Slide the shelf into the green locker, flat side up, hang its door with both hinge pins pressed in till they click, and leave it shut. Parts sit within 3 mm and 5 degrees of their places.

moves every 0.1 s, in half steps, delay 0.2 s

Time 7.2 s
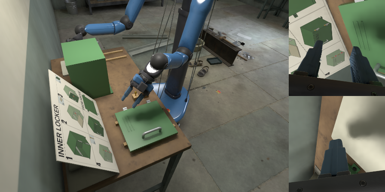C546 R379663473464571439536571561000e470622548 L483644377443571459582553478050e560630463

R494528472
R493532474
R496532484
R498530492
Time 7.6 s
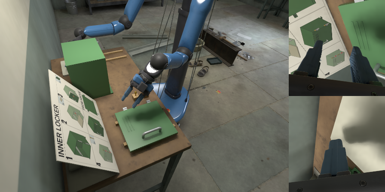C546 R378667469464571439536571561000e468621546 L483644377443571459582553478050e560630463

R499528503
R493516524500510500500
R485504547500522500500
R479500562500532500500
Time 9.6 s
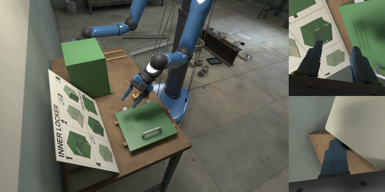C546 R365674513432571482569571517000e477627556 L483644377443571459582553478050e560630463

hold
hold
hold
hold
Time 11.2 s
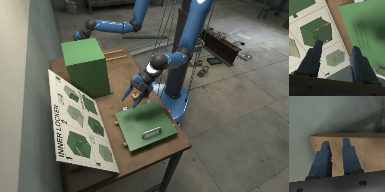C546 R376664525436576490570564532029e485630560 L483644377443571459582553478050e560630463

R571496580530492493540
R571496580530490493529 L500500500
R573494579529490491500
R572494582531492490500
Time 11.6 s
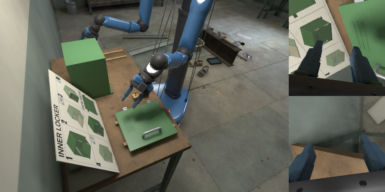C546 R392663542440580503570551550087e498633566 L483644377443571459582553478050e560630463

R572496582531492490500
R571494580529490491500
R569494576527490492500
R564494572527492492500
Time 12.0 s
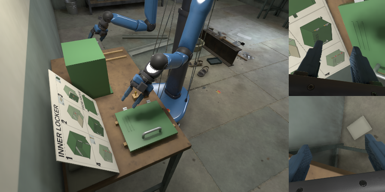C546 R408662560445582517569533564094e512634571 L483644377443571459582553478050e560630463

R549494557522494495500
R534496541516496496500
R518500520
R506500506
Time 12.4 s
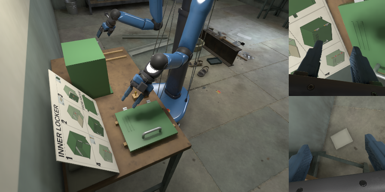C546 R420660574447580528566518573094e525633574 L483644377443571459582553478050e560630463

hold
hold
R510500510508502493500
R523498522516502487500
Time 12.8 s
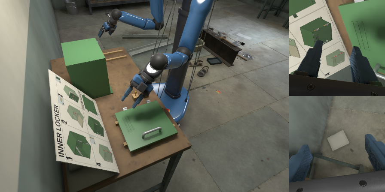C546 R421660575448580529566516574094e528632575 L483644377443571459582553478050e560630463

R534496534521504480500
R544494542525506475500
R548492547529506473500
R550492550531506469500
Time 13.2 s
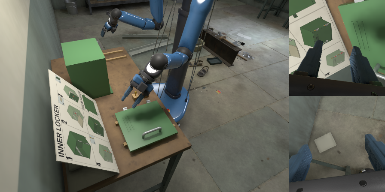C546 R427659581459581541568498573094e527632575 L483644377443571459582553478050e560630463

R548492547529506470500
R544490542527506474500
R534492534521504480500
R523494522515502485500
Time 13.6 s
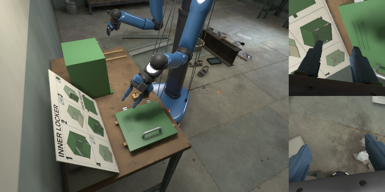C546 R438658592478577560568468566094e526632575 L483644377443571459582553478050e560630463

R513498511
R504500503504502498500
R500500500
R500498500500500500500
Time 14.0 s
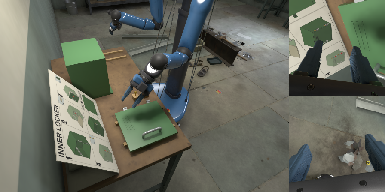C546 R442657596485573567565456562094e527632575 L483644377443571459582553478050e560630463

hold
R498502501499502503460 L504498498
R484512500494510515460 L521496484499494498500
R469522497488522529460 L542492468496490497500
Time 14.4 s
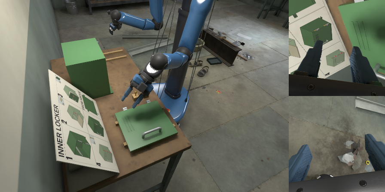C546 R442657596485573567566456561094e526632575 L483644377443571459582553478050e560630463

R453534494483534544460 L565486453498486496500
R442542493479544553460 L582484442498480496500
R438544491474548557473 L590482440497478495500
R438544491471550559500 L595484444497478495500
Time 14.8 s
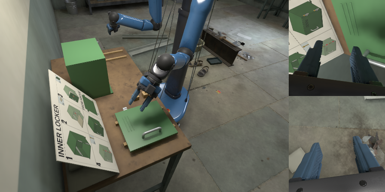C546 R434663595480575563585482549054e524633574 L495642369448571453584551485050e561630462

R440544490467552557500 L598486446497478495500
R442542490464552556500 L600488450497478495500
R443540492463552554500 L603492455499478494500
R445540491462552551500 L606496460499478494500
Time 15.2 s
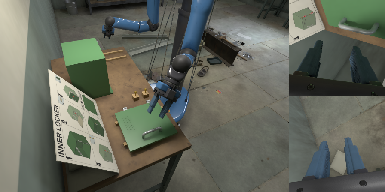C546 R420673593470578555595529510028e517634572 L516639357460572443588548499050e564630459

R448538492458554548500 L609498466499478494500
R451534493458554548500 L609502470499478494500
R453532494459554545500 L609506475499478494500
R455530493455554543500 L609510479500478496500
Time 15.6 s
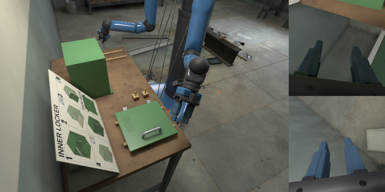C546 R408682591461580546571558460028e512634571 L540638348473573437589544513050e569629456

R454528495452556542500 L610514485500478496500
R457528496453556539500 L611516490501478493500
R458526498452554537500 L611520494501478493500
R461524499451554536500 L609522500499480494500
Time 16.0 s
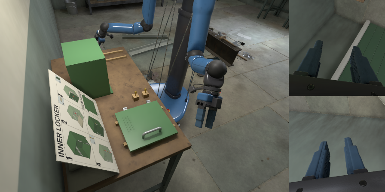C546 R398689590452580537526553419028e506634570 L565641344486574434587541528050e574629456

R463520500450554534500 L609524504502480495500
R467516502454550532500 L609524509502478495500
R474512503463540525500 L605526513501478493500
R482510501475528516500 L598526517502482495500
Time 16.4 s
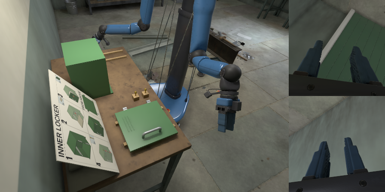C546 R389694590445578528478519404028e501634571 L589646344500575433583537541050e578630458

R489504501486514508500 L578522514501486497500
R498500501495504503500 L554516512501488497500
L526508506
hold
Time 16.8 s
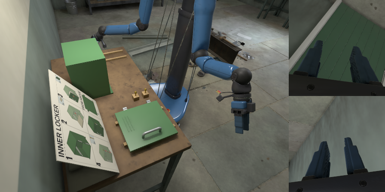C546 R385696590441577526460500409028e498633571 L609651348510575435578535552050e582630460

L500500500
hold
B500499500
B501491498
B503477495
